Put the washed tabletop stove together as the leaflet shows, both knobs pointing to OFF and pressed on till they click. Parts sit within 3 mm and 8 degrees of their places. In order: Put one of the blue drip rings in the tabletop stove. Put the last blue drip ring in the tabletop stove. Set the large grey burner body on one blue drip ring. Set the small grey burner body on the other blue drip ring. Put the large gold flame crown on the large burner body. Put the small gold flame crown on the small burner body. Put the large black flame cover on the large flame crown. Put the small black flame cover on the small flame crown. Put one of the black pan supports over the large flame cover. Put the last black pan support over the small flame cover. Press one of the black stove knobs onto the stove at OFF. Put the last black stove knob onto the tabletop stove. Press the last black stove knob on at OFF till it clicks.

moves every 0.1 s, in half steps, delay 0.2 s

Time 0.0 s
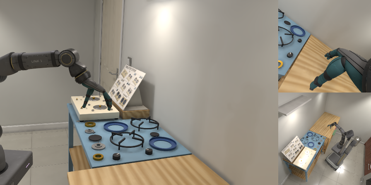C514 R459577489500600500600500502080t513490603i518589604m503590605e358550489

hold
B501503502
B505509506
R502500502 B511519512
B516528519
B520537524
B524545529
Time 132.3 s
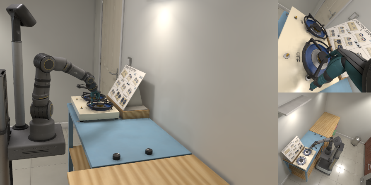C514 R431620659504600502536497593060t513490603i513589604m505536562e377550573

R606478439500530502500
R633506443500532502500
R641520444498530500500t500501500
R642524434498528500500
R631524415500530498500t500501501
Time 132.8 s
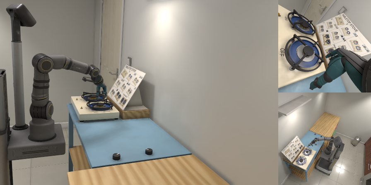C514 R448612649502600501551498586059t513490603i513588604m505536562e378550577

R613524394500532498500
R594526376500532498500i500499501e523510541
R578526365500534500500e522508525
R563526359500534500500e520508513
R552526352500536500500e521506503
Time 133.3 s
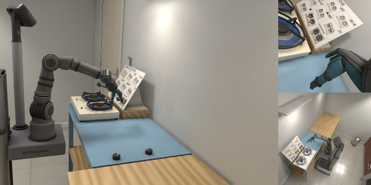C514 R473617628502600500569498573058t513491604i513588604m505536562e382551591

R541526348500536500500t500501500
R533528347500538500500
R523528347500540500500i500499500
R513530346498540500500
R501530346498542502500t500501500
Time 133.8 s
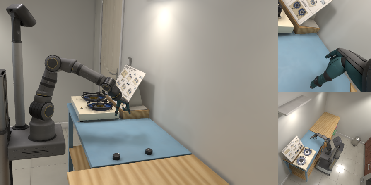C514 R482623597502600500585498552056t513492604i513587605m505536562e387552590

R490534346498544502500e521504495
R479534347500546502500i500499501e519504491
R467536351500546500500e514502488
R461540354500546500500t500501501
R466542356500546502500
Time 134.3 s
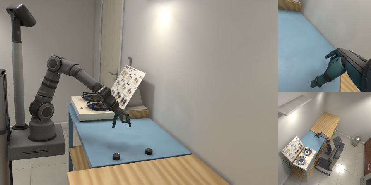C514 R481629565501600500597499523055t513493604i513586605m505536562e391553588

R484542359500542502500
R510536365500536502500
R527532385498528500500
R529526411498520500500
R521518442
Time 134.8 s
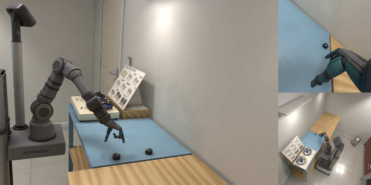C514 R477638535500600500600500493053t513494605i513585605m505536562e404558585

R512508470
R506502489
hold
hold
hold
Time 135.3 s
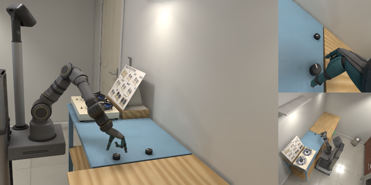C514 R480641525500600500599500486053t513494605i513585605m505536562e410562582

hold
Rt500499500i501501500m500501510
Rt500497499i503503499m499509527
Rt500496499i504504499m498533539
Rt500496499i504503499m499550531
Ri502504499m500538515
Rm500525502
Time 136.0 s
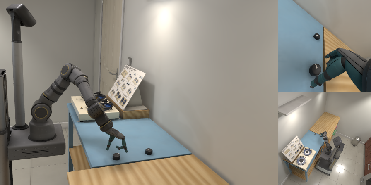C514 R480641525500600500599500486066t513492604i516586605m504554598e410562582

hold
hold
Rt500502501i500498501m500499500
R500502500t500511503i500492503m500494501
Rt500504501i500496501m500496500
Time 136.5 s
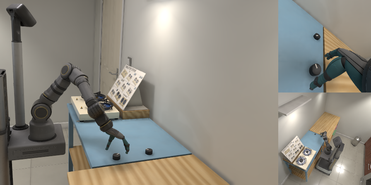C514 R480641525500600500599500486080t513490603i518589604m503589605e410562582

R500504500502502500500t500511502i500493502m500495500
R500504502t500499499i500503499m500499500
R500504502t500502499i500502499m500495500e505504505
R500504502
R500504500t500503500i500498499m500495500
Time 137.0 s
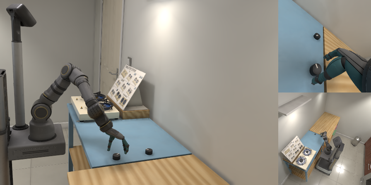C514 R480641526500600500599500486071t513499605i517581607m504583605e410562583

R500504500t500504501i500498500m500499500
R500504500t500515501i500498501m500496500
R500504502t499500500i501509498m500498500
R500504502t500499499i501504498m500495500
R500504502t500497499i500497498m500495500
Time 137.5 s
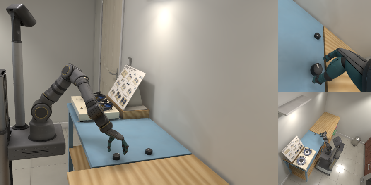C514 R480642526500600501599500486057t513507606i517576608m504577605e411563583

R500506500i500493499
R500512500t500503500i500493499
R500518500t500510499i500497500m500496499
R500524500t501524497i500489500m500492499
R500524500t500501500i500497500m500499500
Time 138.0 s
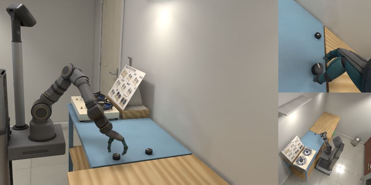C514 R480644526500600500599500486054t513506605i518573605m504572605e411563583

R500518500
R502510500
Rt500496500m500501500
hold
R500500500
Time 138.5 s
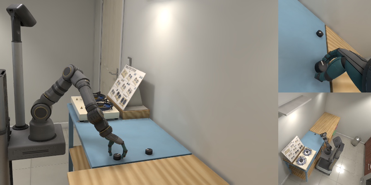C514 R480648526500600501599500486047t513510605i518569605m504569605e412564582

Rt500505500i500495500m500495500
R500500500
Rt500505500i500495500m500495500
Rt500504500i500495500m500495500
Rt500504500i500495500m500495500
Rt500504500i500494500m500495500
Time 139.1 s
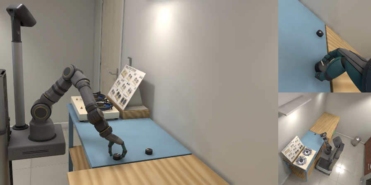C514 R480648526500600500599500486037t513514605i518564605m504564605e412564582

Rt500501500i500499500m499500500
Rt501517496i500490497m500496498
Rt503532489i499481494m500491497
Rt504541482i499474490m501486495
Rt504539482
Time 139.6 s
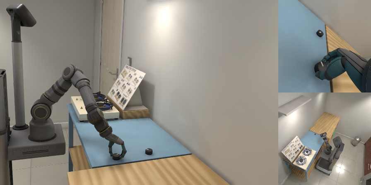C514 R480648526500600500599500486030t513518604i518560605m503561605e412564582

Rt504539481i499472489m501484494
hold
hold
hold
hold
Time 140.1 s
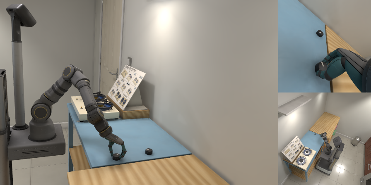C514 R480648526500600500599500486029t513518604i514560605m503560605e412564582

hold
R500502500
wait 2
R499482504
R494462513
R480442542500502500500
R469438574500506500500t502539481m501485495e411450538
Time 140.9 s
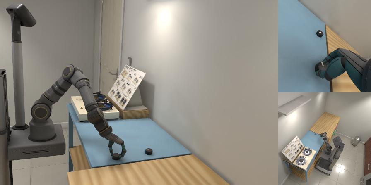C514 R479645527500600500599500486029t514518604i514560605m503560605e411563583

R484442604500510500500e409458550
R511450624500514500500e429478566
R543456633500516502500e464504584
R561460636500516500500e489526601
R558464643500514500500e494540608
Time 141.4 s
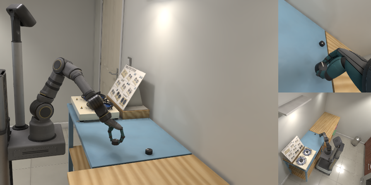C514 R479634547500600500598500478029t513519604i514560605m502560605e396556594

R545470651500512500500e484548610
R524472656500512500500t502539482e470550606
R508474659502510500500e457552600
R490476659502510500500
R476478658502510500500
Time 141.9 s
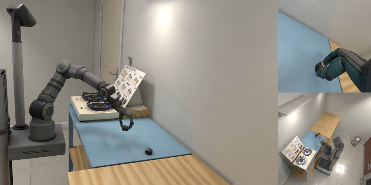C514 R487627578500600500595500469029t512518604i514560605m502560605e392566617

R461480654500510500500
R446480648500510500500
R433480642500510500500e413556552
R420480636500510500500e409554542
R408480625500510502500e406552531
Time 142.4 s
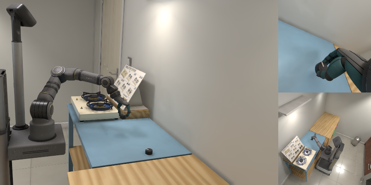C514 R479623611501600500593499462029t511519604i514560605m502560605e376577632

R397480617500510502500e406548519
R385480605500510502500e402546507
R377478596502510502500e405542498
R367476581500512502500t502539482
R361474568500514502500
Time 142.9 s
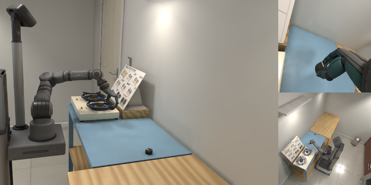C514 R457618636501600500590499456029t511519604i514560605m502560605e356587636

R354472549500514502500
R351468533500514502500e412536465
R352464527501516504500e430558476
R359464534501516504500e457578495
R380478565501516504500t509539482
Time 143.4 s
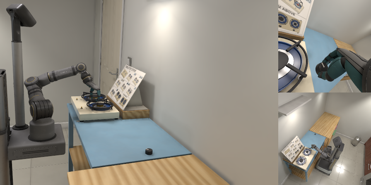C514 R426612647502600500585499447029t506518604i514559605m502561605e336596631

R406502589499514504500
R441548580499512504500e503538510
R471588551499510504500e501562508
R491598522501508504500e499572506
R501582506t510540482m502484494
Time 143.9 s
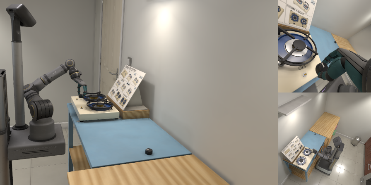C514 R407616661501600499579499439029t506518604i514559605m502561605e333609632

R504548499e502546502
Re502524502
hold
hold
hold
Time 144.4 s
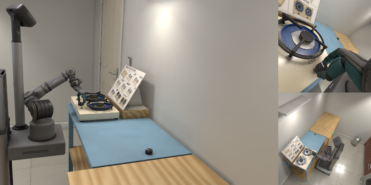C514 R407627662500600500578500437029t510518604i514559605m502560605e333618632

hold
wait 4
R508506501500504500500
R510512502e500496500
R510516502500504498500e498498498
R506516501
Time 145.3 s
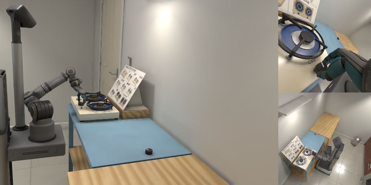C514 R408627663500600500577500436029t510518604i514559605m502560605e334618632

R504514499
R502514498
R502514498e500512500
R502514498e502522500
hold
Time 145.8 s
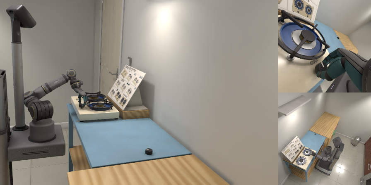C514 R408630663501600500576499435029t510518604i514559605m502560605e333618632

hold
hold
hold
R504508499
R504514499
R504520499e500520498
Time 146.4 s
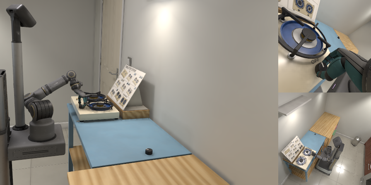C514 R408632663501600500576499436029t510517604i514559605m502560605e333620632

R504526499e502524500
Re502522500
hold
R502514500
R502506500e495494497
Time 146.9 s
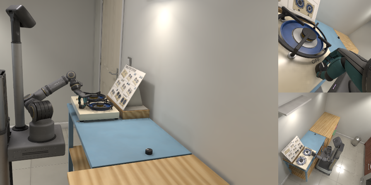C514 R408632663502600500576499436029t510517604i514558604m502559604e334622632

R502498500e493480497
R502492500e493478497
R502490500e496480499
Re498490498
R504492497502500500500
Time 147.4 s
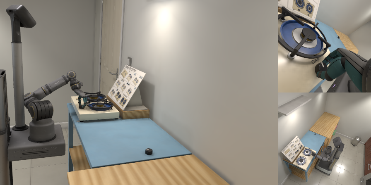C514 R408632663501600500576499435029t510517604i514559605m502560605e333619632

hold
hold
hold
R502496500
R502500500t505532489i503479493m502489496e507514503
Rt501512498i501493499m501496499
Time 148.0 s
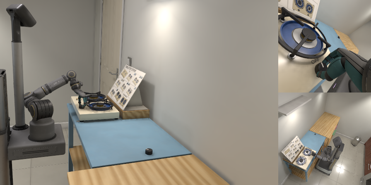C514 R408632663501600501576500435029t510517604i514558605m502559605e333619632

Rt500499500i499500500m500501500
Rt500499500i499501500
Rt500499500i499502500m500502500
Rt500499500i499502500m500502500
Rt500494500i499505500m500505500
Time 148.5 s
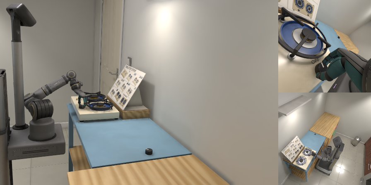C514 R408632663501600501576500435035t510514605i514562605m502562605e333621632

Rt501492500i501510500m501509500
Rt502495500i503508500m501506500
Rt502499500i503503500
R504496497i503500500
R504480497e498478500
R504458497e496452501
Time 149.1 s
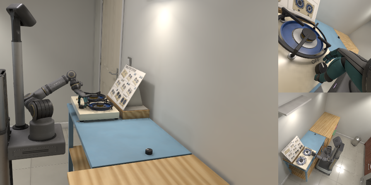C514 R408632663501600501576500435048t512509605i517570605m503570605e334621632

R507424493e498414498
R517402481500502500500e503392493
R545416453500504500500e512408496
R575450422500508500500
R598488398500512500500
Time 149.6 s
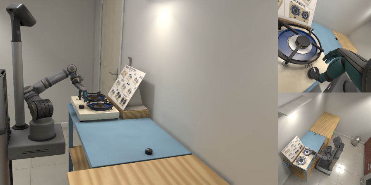C514 R411617660501600501576500435048t512509605i518569605m503570605e334605631

R608510388498512500500
R610522386498514500500
R612528386498514498500
R612528388500514498500e567488530
R615528389500514498500i500501500e582488532
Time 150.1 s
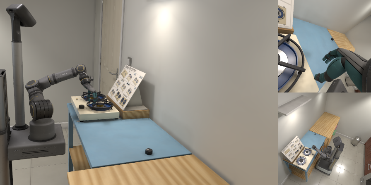C514 R432618638500600500569500428048t512509605i518569605m503570605e342599635

R612528386500514498500e589486529
R607528382500516498500e597484524
R605528381500516498500
R605528381500516498500t500499500m500501500
R607528382500516498500
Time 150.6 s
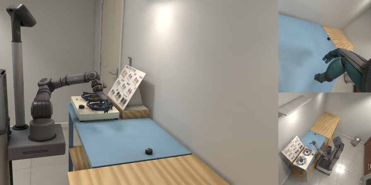C514 R455624614500600500561500421048t512509605i518570605m503570605e361595640

R609528382500516498500
R610528384500516498500e637494481
R610528384500516498500e639500469
R610528384500514498500e639506456
R610528384500514498500i500501500e637508443
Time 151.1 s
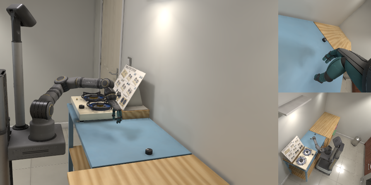C514 R477630590500600500552500414049t512508605i518570605m503570605e388592638

R609526382500514498500e633514431
R610528384500514498500e629520417
R610528384500512498500e623528404
R610530384502510498500
R604528389502510498500
